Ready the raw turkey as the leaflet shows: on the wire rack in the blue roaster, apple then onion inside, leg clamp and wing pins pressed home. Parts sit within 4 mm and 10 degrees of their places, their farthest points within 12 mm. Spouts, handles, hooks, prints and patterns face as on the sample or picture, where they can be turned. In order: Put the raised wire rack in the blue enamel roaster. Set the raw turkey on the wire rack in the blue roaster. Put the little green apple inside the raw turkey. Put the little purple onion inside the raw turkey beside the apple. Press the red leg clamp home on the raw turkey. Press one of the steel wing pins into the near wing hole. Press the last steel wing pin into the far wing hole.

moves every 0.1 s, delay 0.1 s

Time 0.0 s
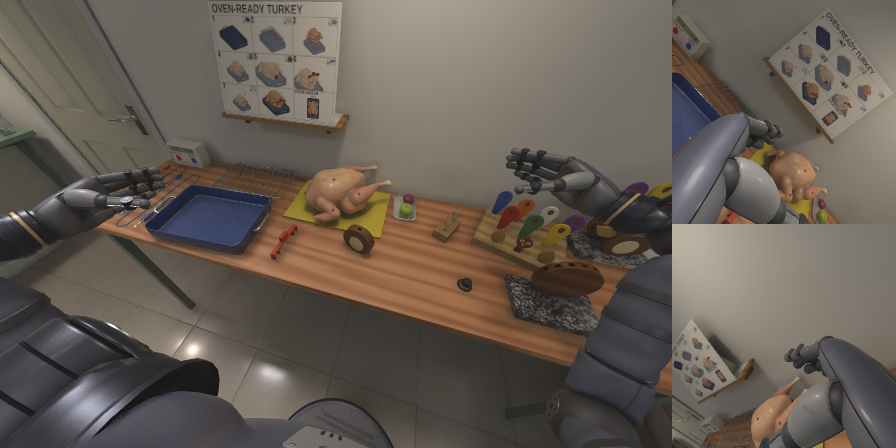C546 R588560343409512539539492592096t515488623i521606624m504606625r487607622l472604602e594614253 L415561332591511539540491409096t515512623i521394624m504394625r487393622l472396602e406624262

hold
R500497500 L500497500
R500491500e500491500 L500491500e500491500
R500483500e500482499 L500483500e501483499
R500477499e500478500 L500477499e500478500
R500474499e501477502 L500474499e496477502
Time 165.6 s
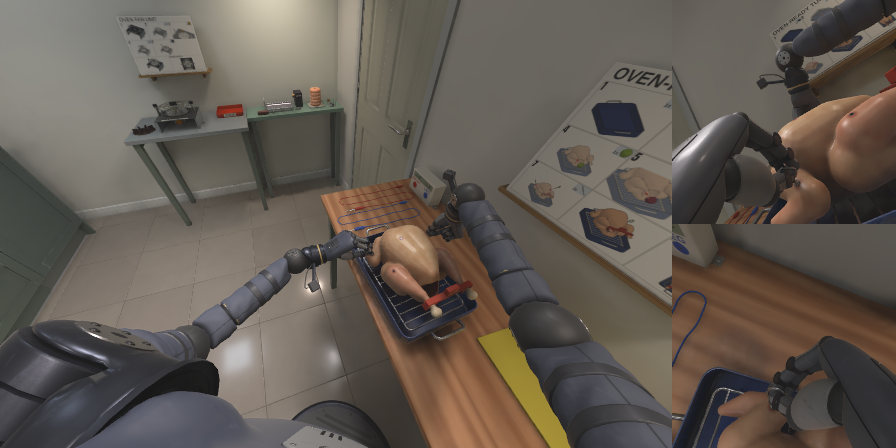C545 R579639377451585519587545522000t520545623i525553625m509553625r490543556l478542551e583593282 L524639355581556518448582476000t514455623i524446625m508447626r490457556l478458550e422626285

R503500505 L500497500t503482492m497511494
R504497505 L498495499i497510496
R504496503t500519491i497492497
L498496500t504480491i498508497
R502497502t503521491i498494498m497491496 L497496500
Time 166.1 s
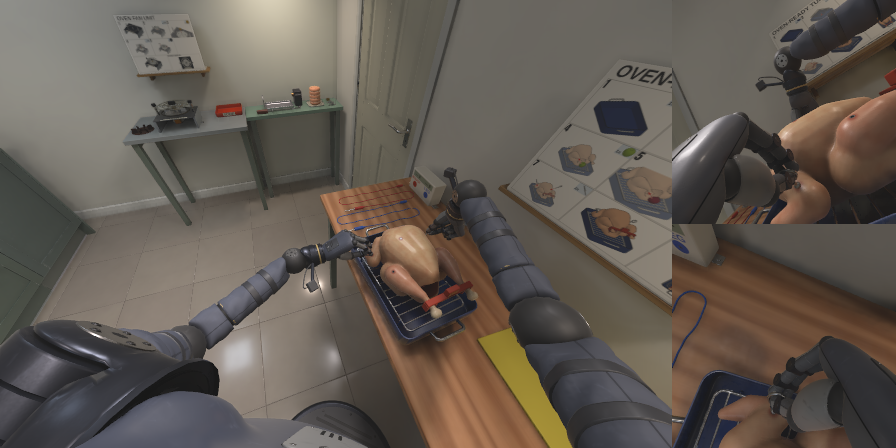C546 R579639377450585518586546522000t516542624i523551625m509551624r490543556l478542551e582592281 L523639354581556517448582476000t513456623i523448625m506447625r490457556l478458550e420626283

Lt505479491
hold
R502497500t505521490 L498497500
R502498499500502500500 L498498502500501500500
R502499499500503500500 L497498503500502500500
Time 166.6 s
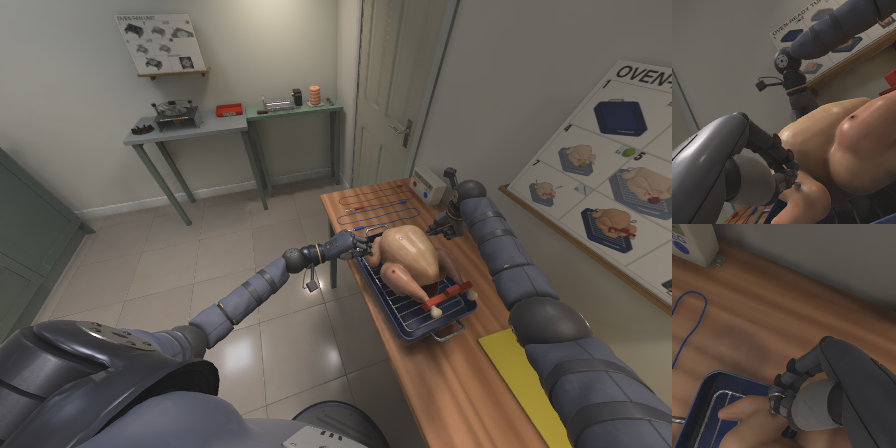C546 R579639377451585518586546521000t517543624i523552625m507551625r490543556l478542551e582592281 L523639354581556517448582476000t513456623i523447625m506447625r490457556l478458550e420625283

R501499498500503500500 L497499504500503500500
R500500498500503500500i498491495m498490494 L497499505500503500500
Rt504521491i498490496
Rt503515494i499494498m498492496
R500500500
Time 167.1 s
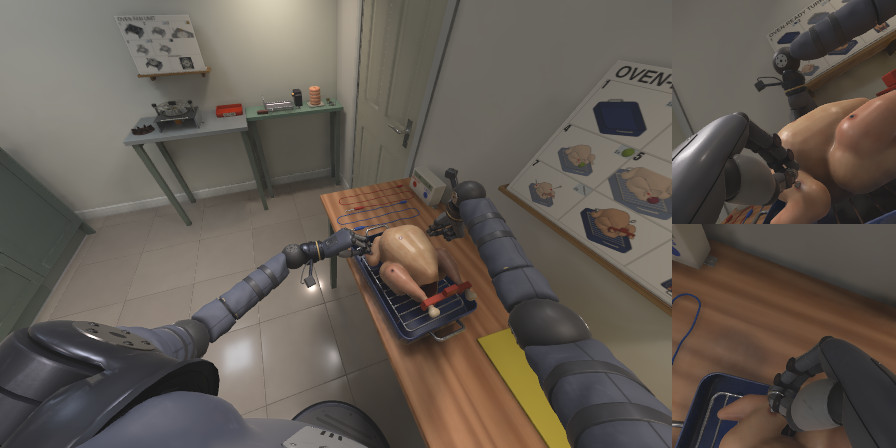C546 R580639376451585520587546517000t518543624i524552625m507552625r490543556l478542551e582592281 L523639355581556513447582478000t514455623i523447625m506447626r490457556l478458550e421625286

Rm499493496
Rt503516493
hold
R499500501
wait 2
Rt503519491i498492496m498491495 L499499500
R500500501500499500500t504521490i497491496m498490494 L500499499
Rt504522490
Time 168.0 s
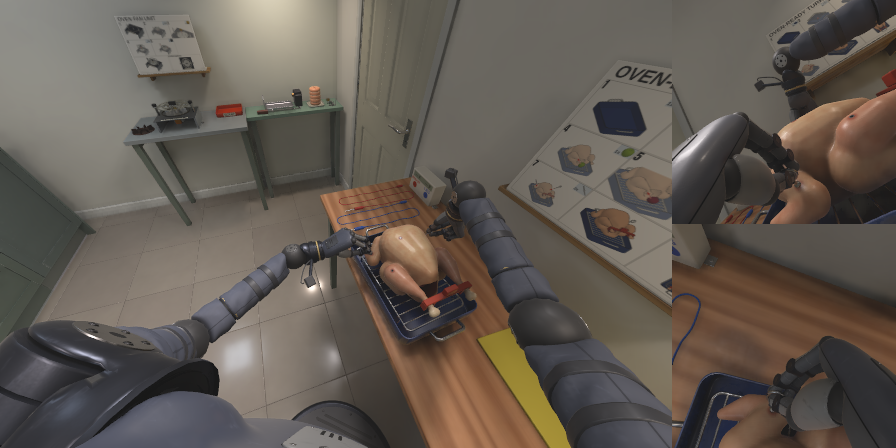C546 R580639376451585520587546518000t519543623i524552625m506552625r490543556l478542551e582592281 L523639355581557514447582478000t513455623i523447625m506447626r490457556l478458550e421625286

R500500501m500491495
L500499500
hold
Rt502516493i499493497m500493497 Lt503485494i498507497m499508496
Rt501505498i500498499m500498499 Lt501495498i499502499m500503499
Rt500499500i500501500m500501500 L500500500t500501500i500499500m500499500
Rt500498500i500502500m500502500 Lt500502500i500498500m500498500
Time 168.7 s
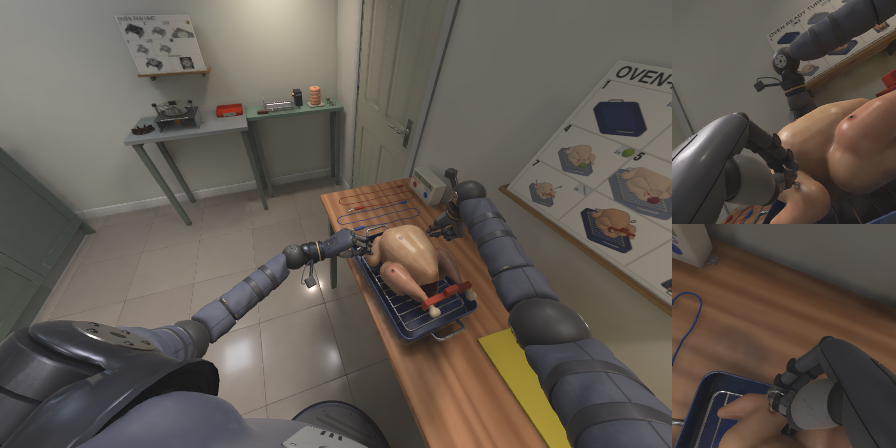C546 R580639376451585519587546518000t519543623i523552625m505552625r490543556l478542551e582592281 L523639355581556514447582478000t513456623i523447625m506446626r490457556l478458550e421625286

Rt500497500i500503500m500503500 Lt500503500i500497500m500496500
Rt500496500i500504500m499504500 Lt500504500i500496500m500496500
Rt498491500i500508500m500507500r500500503l500498504 Lt501511500i500493500m500493499r500502504l500501503
Rt497489501m501507500r500499503l500499503 Lt502510501r500501503
Rt497492501r500498507l501498506 Lm500497500r500502507l501502506
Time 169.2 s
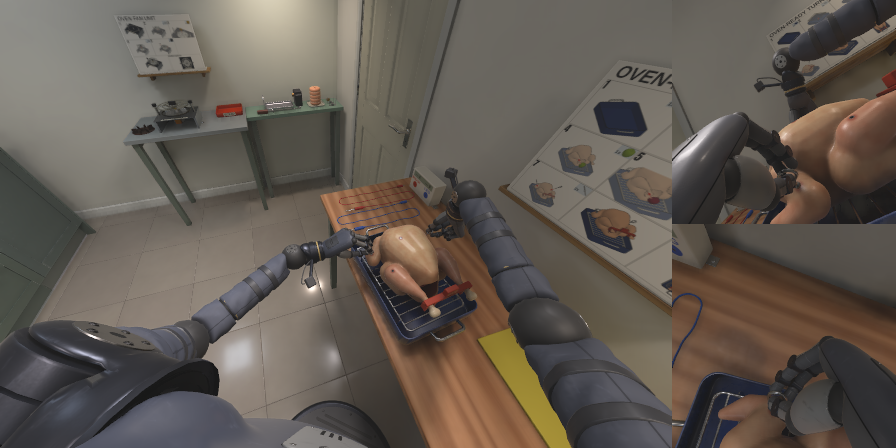C546 R580639377451585519587546518007t518537624i523558625m504558625r490542557l478541552e582592281 L523639355581556514447582478008t513463623i523441625m506440625r490458557l478459552e421625286

Rt498497500r500499503l500499502 Lr500501504l500501503
Rt499500500m501501500l500500502
Rr500500502l500500502 Lr500500502l500500502
R501499500 L499499500r500500502
R502497501 L498497499r500500502
R503495502r500500502l500500502 L496495498r500500502l501500502
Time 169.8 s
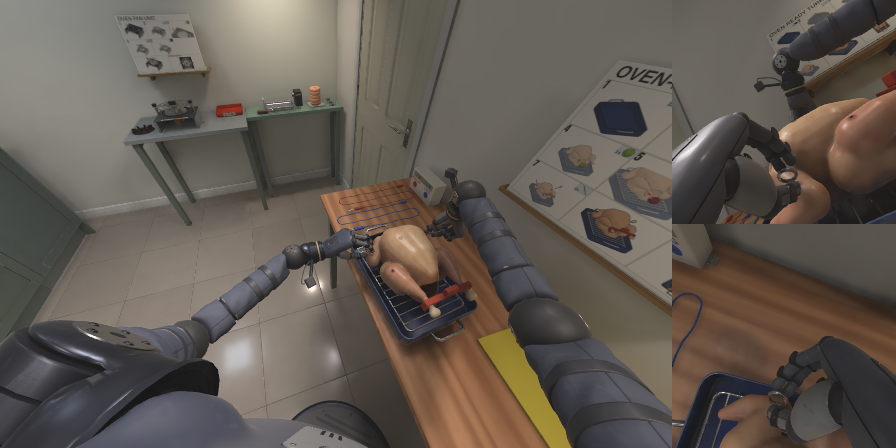C546 R580639377451585519587546518015t515531624i523562625m506562625r490541563l478540558e582592281 L523638355581556514447582478015t515468624i523438625m506438626r490460564l478461557e420625285

R506492503r500500502 L493492498r500500502
R509488504r500500502l501500501 L490489497e485494500
R510486504 L490487496e484493500
R509488504r500499501l501499501 L491488496e487494499
R505493503 L494493498
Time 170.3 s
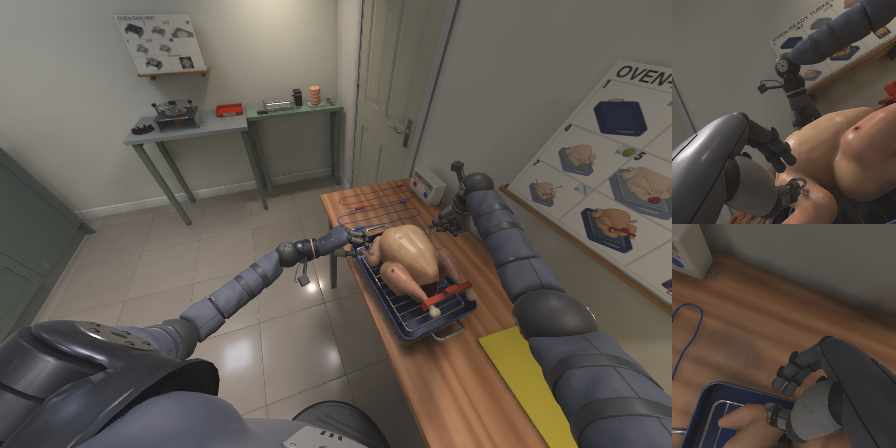C546 R584633379451585519587546518015t515531624i523562625m506562625r490541565l479540559e583586284 L518633353581557514447582478015t515469624i523438625m506438626r490460566l479461559e414622285

hold
R500500500
hold
R500497499t500495500i501505500m500505500 L499498500t500504500i501496500m500495500
R500486499t500487500i501514500m500513500 L492490498t500513500i501487500m500487500
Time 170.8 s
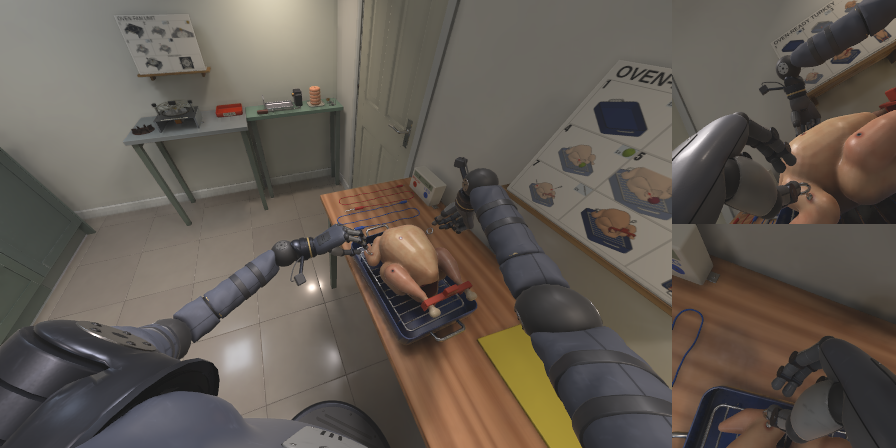C546 R585632379451585519587546518017t515531624i523562625m506563625r490540566l479539560e583586284 L517632353581556514447582478017t515469624i523437625m506437626r490460566l479461559e413621285

R499473500t500479500i500521500m500521500 L485481495t500520500i500480500m500479500
R494461498t500482500i500518500 L478474492t500518500i500482500m500482500
R486457494e506490502 L475471491
R474463490m500504500e503497500 L479475492
R463472487e498503500 L485482494
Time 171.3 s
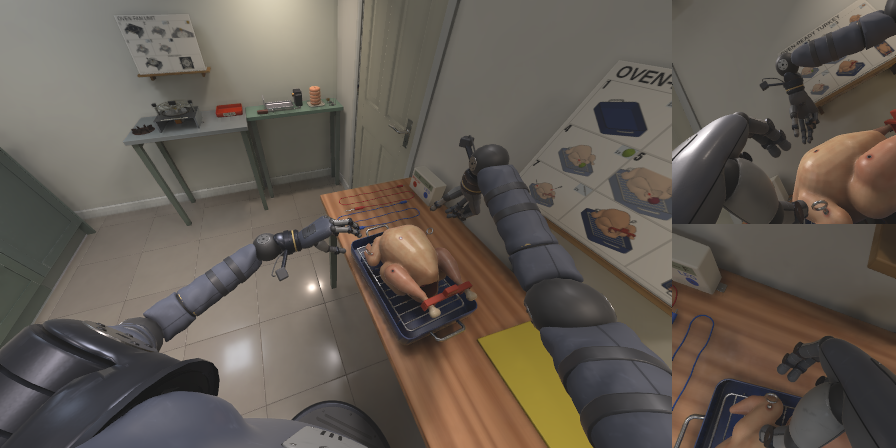C546 R579613377451585520587546518059t515510624i524584625m506584625r490540566l479539560e585583285 L506619350581557514447582478059t514490624i524416625m507416626r490460566l479461559e400614283

R458477487e499500500 L493490498
R460478488e503491502 L498497500
R468481490e504487503
R478485493e503488503
R489491496e501492503
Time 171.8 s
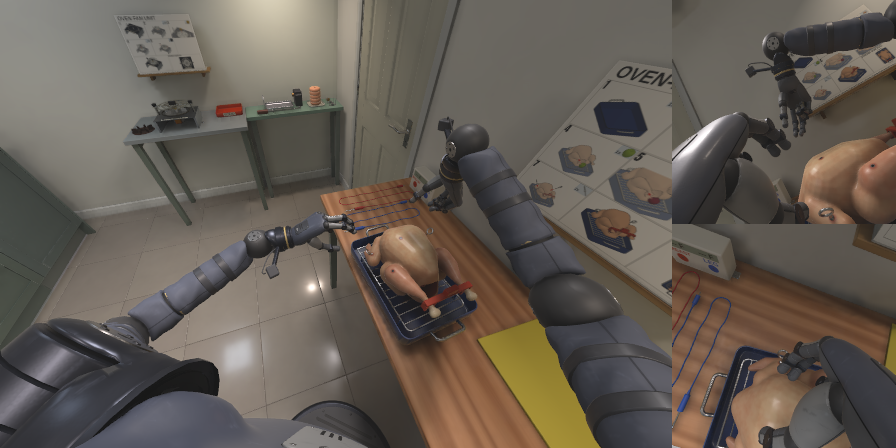C546 R560602371451585520587546518060t515509624i524584625m506584625r490540566l479539560e586579285 L504616349581556514447582478060t515491624i524416625m507415626r490460566l479461559e398613283

hold
hold
hold
hold
hold
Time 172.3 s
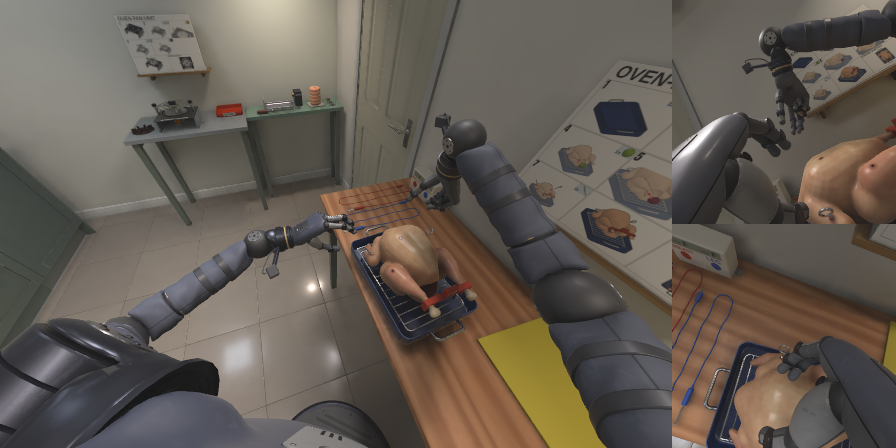C546 R559601370451585519587546518060t515509624i524584625m506584625r490540566l479539560e586578286 L504616349581556514447582478060t515491624i524416625m507415626r490460566l479461559e398613283

hold
hold
hold
R500500500
hold
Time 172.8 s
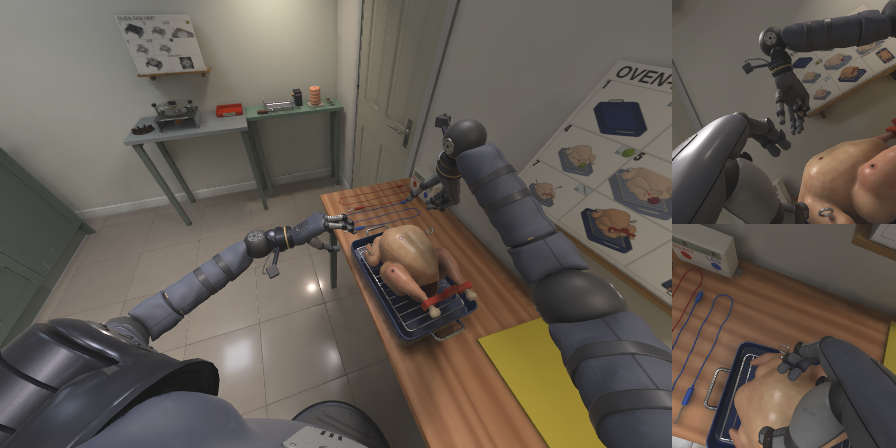C546 R559601370451585519587546518060t515509624i524584625m506584625r490540566l479539560e586578286 L504616349581556514447582478060t515491624i524416625m507415626r490460566l479461559e398613283

hold
hold
hold
hold
hold
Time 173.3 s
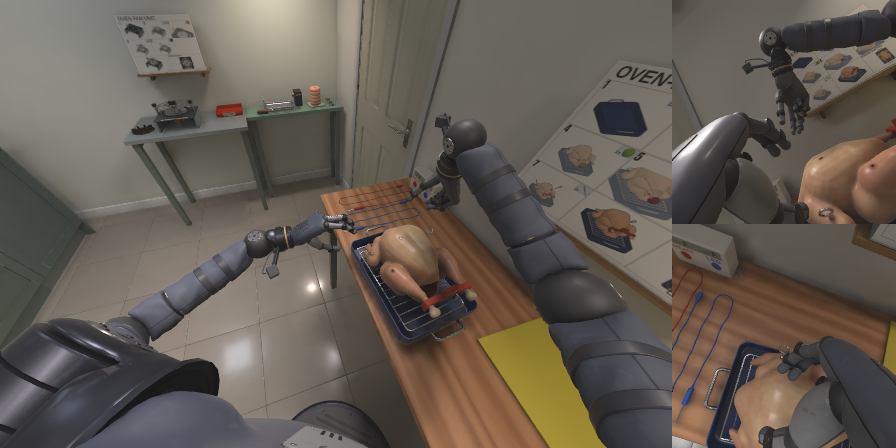C546 R559601371451585519587546518060t515509624i524584625m506584625r490540566l479539560e586578286 L504616349581556514447582478060t515491624i524416625m507415626r490460566l479461559e398613283

done
